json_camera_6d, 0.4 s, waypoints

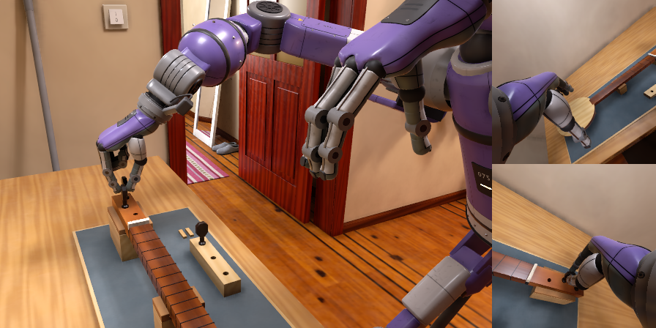R -223 38 779, -5 94 34, -96 5 -27, 2, tips 15 34 124, 17 56 126, 6 45 63, -10 43 56. L 112 -13 391, -1 93 36, 93 -12 34, 96, tips 15 12 123, 21 -106 124, 4 -106 125, -13 -107 122. Base. Camera 452, 1 -93 -36
{"right": {"position": [-0.223, 0.038, 0.779], "rotation": [0.270, 0.341, -0.900, -0.961, 0.045, -0.271], "gripper": 0.002, "thumb": [0.015, 0.034, 0.124], "index": [0.017, 0.056, 0.126], "middle": [0.006, 0.045, 0.063], "ring": [-0.010, 0.043, 0.056]}, "left": {"position": [0.112, -0.013, 0.391], "rotation": [-0.365, -0.341, 0.866, 0.931, -0.122, 0.344], "gripper": 0.096, "thumb": [0.015, 0.012, 0.123], "index": [0.021, -0.106, 0.124], "middle": [0.004, -0.106, 0.125], "ring": [-0.013, -0.107, 0.122]}, "base": [0.000, 0.000, 0.000]}

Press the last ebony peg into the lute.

{"right": {"position": [-0.184, 0.017, 0.760], "rotation": [-0.064, 0.350, -0.935, -0.997, -0.063, 0.045], "gripper": 0.011, "thumb": [0.015, 0.028, 0.124], "index": [0.015, 0.065, 0.125], "middle": [0.006, 0.044, 0.070], "ring": [-0.010, 0.040, 0.063]}, "left": {"position": [0.113, -0.013, 0.391], "rotation": [-0.365, -0.341, 0.866, 0.931, -0.122, 0.344], "gripper": 0.096, "thumb": [0.015, 0.012, 0.123], "index": [0.021, -0.106, 0.124], "middle": [0.004, -0.106, 0.125], "ring": [-0.013, -0.107, 0.122]}, "base": [0.000, 0.000, 0.000]}
